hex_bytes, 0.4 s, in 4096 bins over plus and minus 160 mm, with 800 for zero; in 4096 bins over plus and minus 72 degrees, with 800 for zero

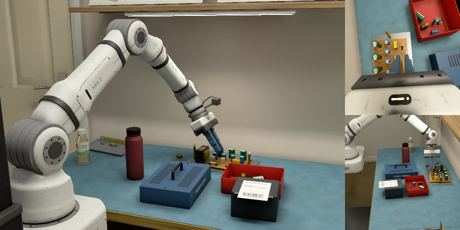R 151 469 1401, 48 84 -24, -45 1 -89, 12. Base. Camera 546, 0 24 97, 100 2 0

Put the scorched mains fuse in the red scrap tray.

83080083E7FD8057FDE4B800800800
